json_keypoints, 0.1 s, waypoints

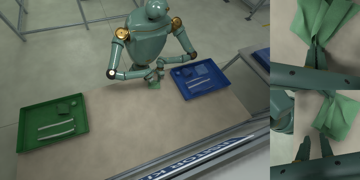R 325 -60 86, -25 26 -93, 94 31 -17, 23. L 339 61 19, 47 -10 -88, -88 -2 -47, 2. Base. Camera 870 -439 1094, -42 19 -89, 34 94 4
{"right": {"points": [355.4, -91.6, 197.5, 305.0, -67.1, 89.2, 345.3, -53.8, 82.1]}, "left": {"points": [282.7, 73.6, 124.0, 329.2, 60.9, 13.5, 348.7, 61.4, 23.9]}, "base": [0.0, 0.0, 0.000]}

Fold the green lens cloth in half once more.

{"right": {"points": [353.1, -91.9, 204.8, 312.3, -64.7, 92.9, 357.2, -55.9, 88.1]}, "left": {"points": [283.5, 73.9, 120.5, 327.4, 61.0, 8.9, 349.5, 61.6, 20.3]}, "base": [-0.3, 0.2, 0.000]}
